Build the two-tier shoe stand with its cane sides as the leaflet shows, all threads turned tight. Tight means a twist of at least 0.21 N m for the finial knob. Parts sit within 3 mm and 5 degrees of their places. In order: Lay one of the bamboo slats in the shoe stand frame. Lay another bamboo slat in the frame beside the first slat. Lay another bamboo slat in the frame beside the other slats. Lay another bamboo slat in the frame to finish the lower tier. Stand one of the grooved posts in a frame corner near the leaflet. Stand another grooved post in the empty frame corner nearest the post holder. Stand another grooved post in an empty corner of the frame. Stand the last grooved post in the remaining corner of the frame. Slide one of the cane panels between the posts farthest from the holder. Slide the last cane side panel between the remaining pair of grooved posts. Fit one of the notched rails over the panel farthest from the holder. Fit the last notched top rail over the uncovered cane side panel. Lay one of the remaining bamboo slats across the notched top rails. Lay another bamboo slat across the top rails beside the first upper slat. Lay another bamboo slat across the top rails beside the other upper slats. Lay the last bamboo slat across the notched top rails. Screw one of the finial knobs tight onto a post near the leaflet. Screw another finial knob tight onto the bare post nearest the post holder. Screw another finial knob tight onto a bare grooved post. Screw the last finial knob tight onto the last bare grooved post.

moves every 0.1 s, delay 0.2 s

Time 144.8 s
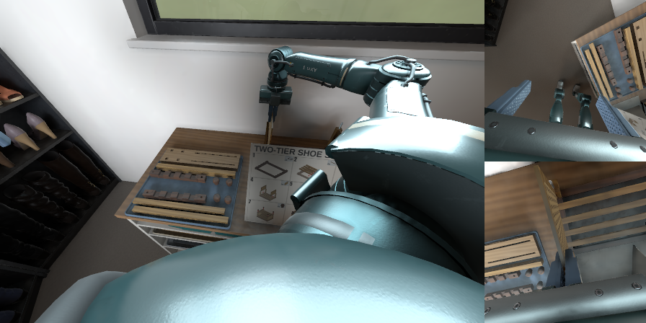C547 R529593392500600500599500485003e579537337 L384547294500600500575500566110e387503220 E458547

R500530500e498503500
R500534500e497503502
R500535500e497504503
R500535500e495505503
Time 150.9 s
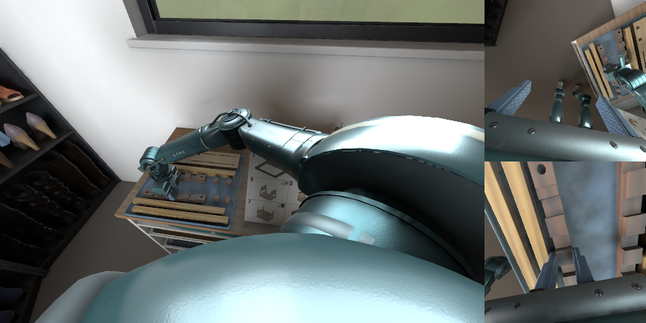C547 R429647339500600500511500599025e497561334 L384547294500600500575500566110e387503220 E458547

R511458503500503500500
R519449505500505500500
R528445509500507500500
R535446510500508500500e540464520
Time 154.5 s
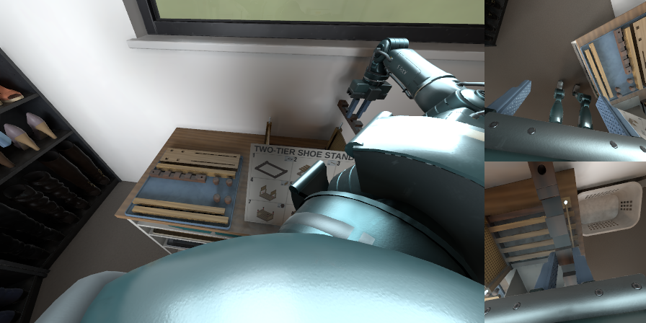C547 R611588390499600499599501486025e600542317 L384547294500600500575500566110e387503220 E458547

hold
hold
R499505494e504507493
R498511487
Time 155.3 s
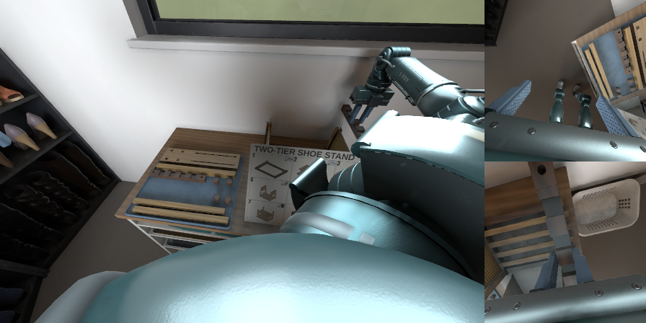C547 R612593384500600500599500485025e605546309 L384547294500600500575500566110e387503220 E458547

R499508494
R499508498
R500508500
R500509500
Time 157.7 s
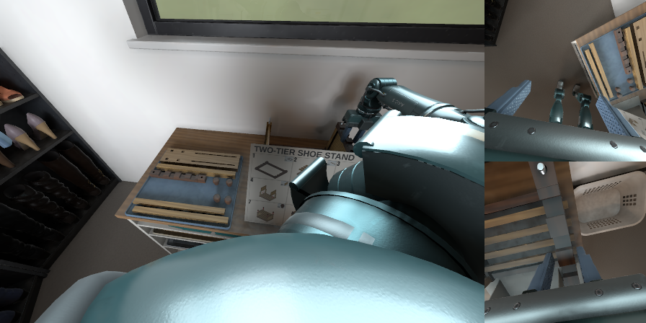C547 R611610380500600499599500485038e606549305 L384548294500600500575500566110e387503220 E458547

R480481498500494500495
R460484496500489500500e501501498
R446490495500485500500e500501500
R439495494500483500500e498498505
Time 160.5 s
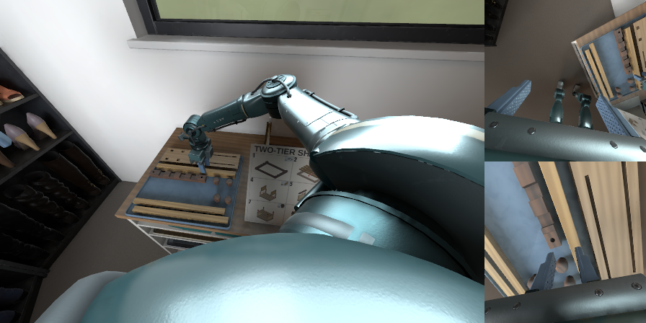C547 R457638366501600500524500597033e520548346 L384548294500600500575500566110e387503220 E458547

R500501501500500501500
hold
hold
B503503503
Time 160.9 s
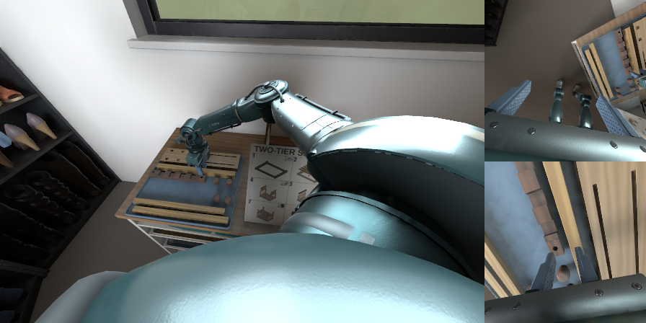C547 R455639366500600500522500597033e519549346 L384548294500600500575500566110e387503220 E458547

B512509510
B523518518
B531524524
B531524525
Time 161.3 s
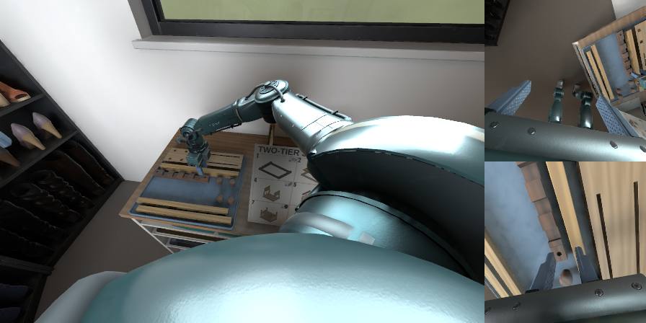C547 R455639366499600500522500597033e518549346 L384547294499600500575501566110e386503220 E458547

B524519520
B512510511
R502499500
hold
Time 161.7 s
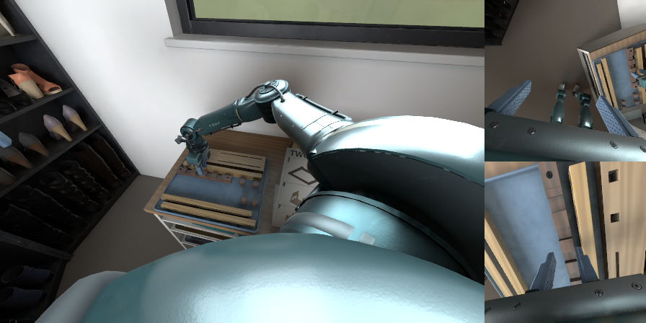C547 R456639366500600500523500597033e520549346 L384548294500600500575500566110e388503220 E458547

hold
hold
hold
hold
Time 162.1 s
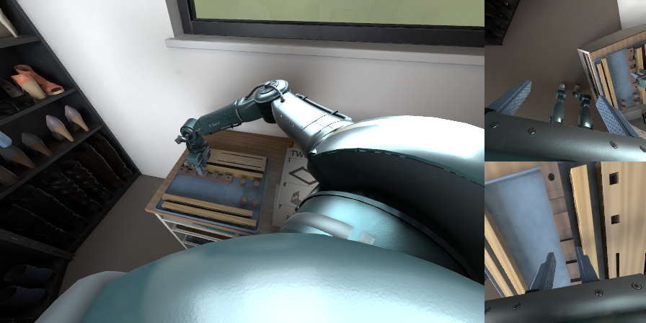C547 R455639366500600500522500597033e519549346 L384548294500600500575500566110e387503220 E458547

R501503501
R501506502
R501507503
R501507503
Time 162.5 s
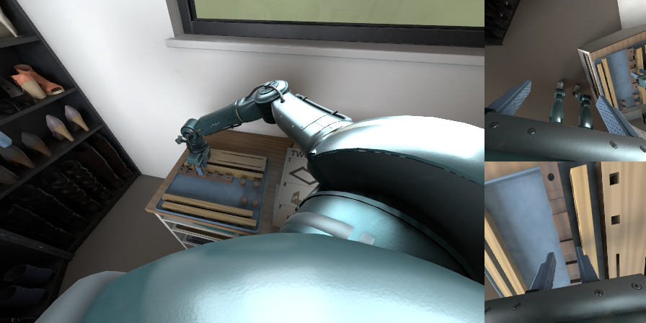C547 R456640366500600500522500597033e519550346 L384548294500600500575500566110e387503220 E458547

R501512501
R500516500
R500516500
R500513500
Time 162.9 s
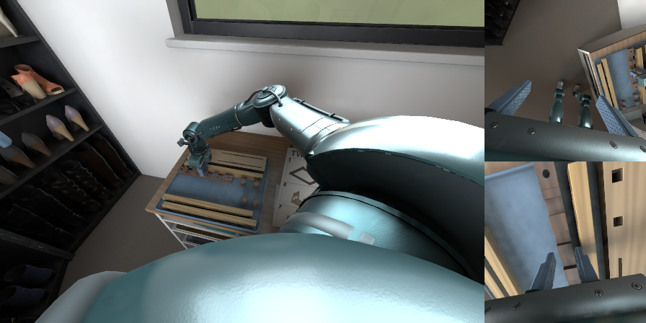C547 R456645367500600500522500597033e518553345 L384548294500600500575500566110e387503220 E458547

R500507500
hold
hold
R500501500500501500467
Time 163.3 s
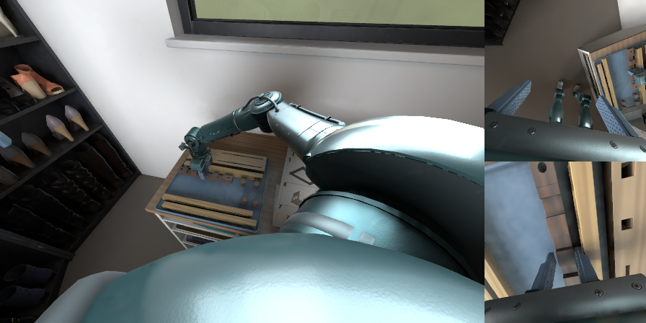C547 R456649367500600500522500597033e517555344 L384548294500600500575500566110e387503220 E458547

hold
R500500500500500500500
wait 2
R500500500
hold
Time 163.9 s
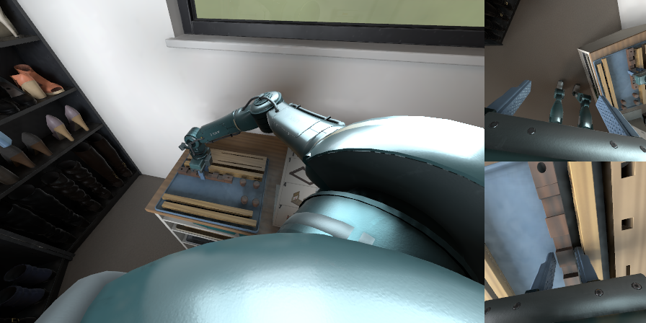C547 R456649367500600500523500597031e517556344 L384548294500600500575500566110e387503220 E458547

hold
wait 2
R500488500
R501473500
R504456502500502500500
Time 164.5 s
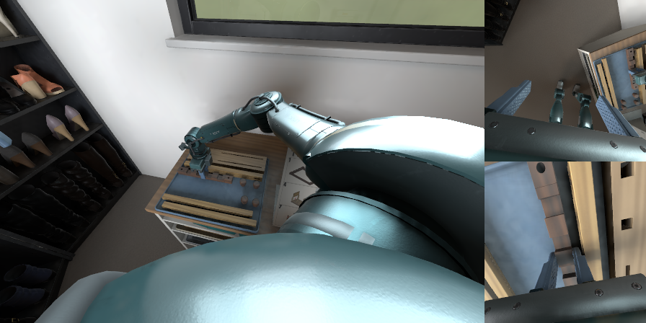C547 R456648367500600500523500597025e517554345 L384548294500600500575500566110e387503220 E458547

R512447503500505500500
R529450508500512500500
R545460512500519499500
R555469515499523499500
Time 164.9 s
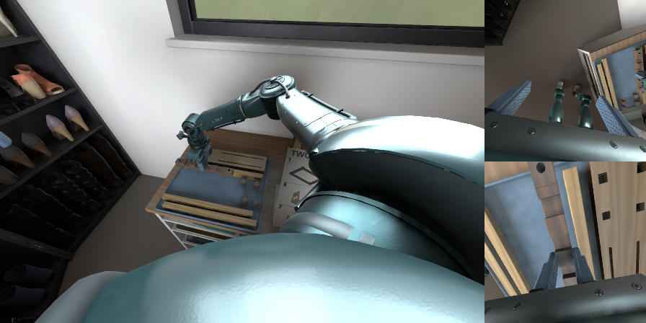C547 R460629368499600501528499596025e529542348 L384548294500600500575500566110e387503220 E458547

R558474516499524500500e555483497
R560477516499525500500
R561477516500525500500
R560476516500525499500
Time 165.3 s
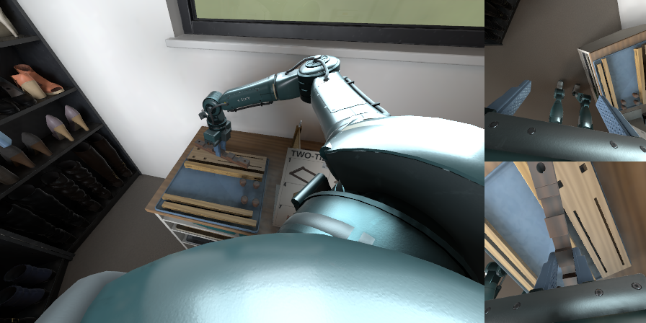C547 R483616374499600500559500581025e552535347 L384548294500600500575500566110e387503220 E458547

R560476516500525499500
R559476516500525500500
R559476516500525500500
R559477517499525499500
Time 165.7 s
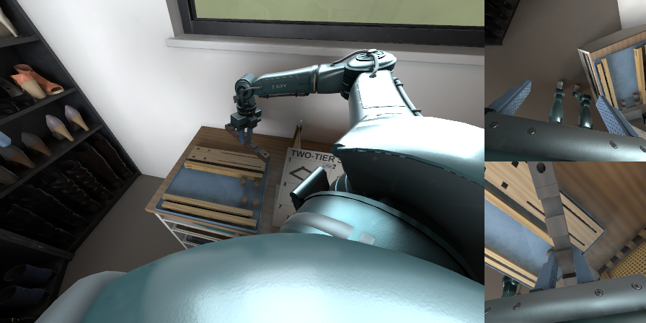C547 R510605381500600501585500553025e574534340 L384547294500600500575500566110e387503220 E458547

R560477517500525499500
R560477517500525500500
R560478517500525500500
R558484517500524499500
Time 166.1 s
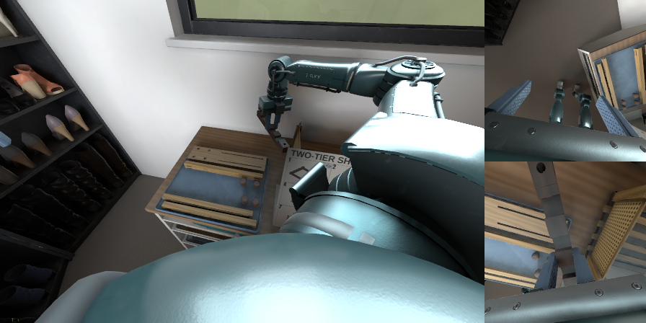C547 R535595388500600501598500518025e587537331 L384547294500600500575500566110e387503220 E458547

R554491515500522499500
R542496512500517500500
R527499508500511500500
R512500504500506499500
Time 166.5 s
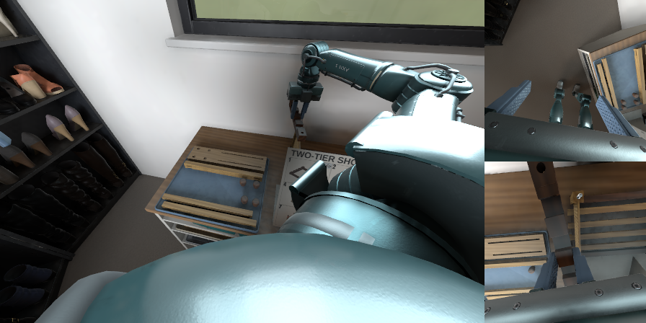C547 R560589394499600500599501484025e593538326 L384547294500600500575500566110e387503220 E458547

R504500501
hold
hold
R498505494
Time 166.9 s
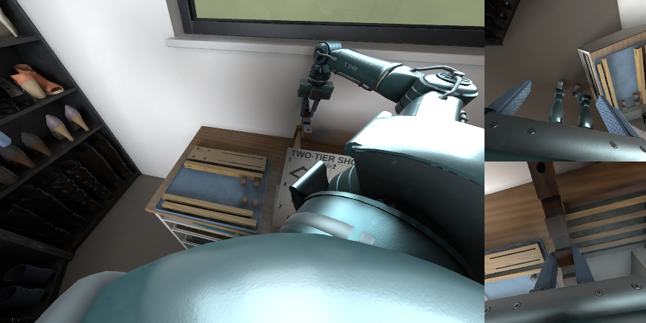C547 R565589395500600500597500476025e593539326 L384547294500600500575500566110e387503220 E458547

R496510487
R495515481
R495517479
R496515482
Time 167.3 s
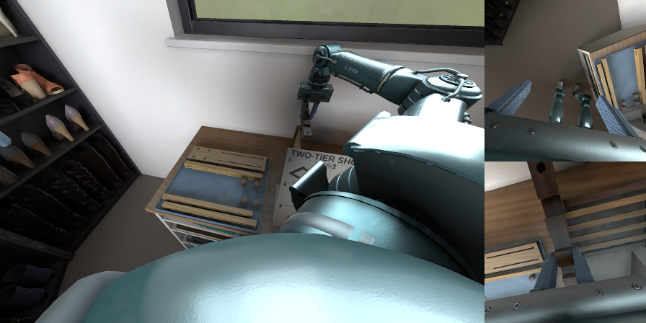C547 R564592392500600500597500476025e596540323 L384547294500600500575500566110e387503220 E458547

R497511487e507507491 Le500499500
R498508493
R499507498
R500509500500499500500
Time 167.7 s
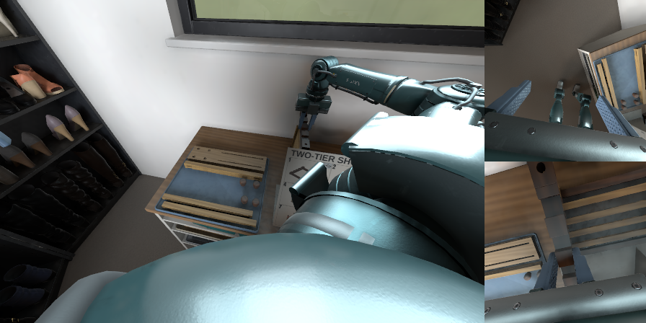C547 R562598385500600500597500476025e598543319 L384548294500600500575500566110e387503220 E458547

R500509501
R500507500
R500505500
R500503500
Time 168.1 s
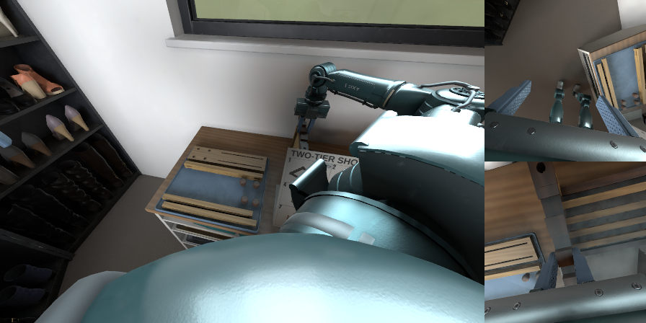C547 R562602385500600500597500477025e598542319 L384548294500600500575500566110e387503220 E458547

hold
hold
hold
hold
